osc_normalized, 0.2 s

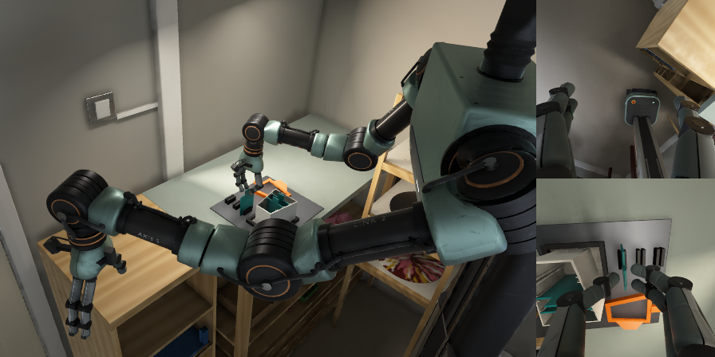R 521 -389 105, 6 -3 -100, 87 -49 6, 15, tips 0 -17 145, 12 15 146, -12 15 146. L 657 238 261, 0 0 -100, 0 -100 0, 126, tips 0 75 145, 12 -74 147, -12 -74 147. Base. Camera 301 674 904, 12 -81 -57, -98 -20 9

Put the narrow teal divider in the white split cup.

[0.000, 0.000, 0.000, 0.000, 0.000, 0.000, 0.89, 0.000, 0.026, 0.000, 0.000, -0.026, 0.000, 0.000, -0.026, 0.000, 0.000, 0.000, 0.000, 0.000, 0.000, 0.000, -1.00, 0.000, 0.000, 0.000, 0.000, 0.000, 0.000, 0.000, 0.000, 0.000, 0.000, 0.000, 0.000]
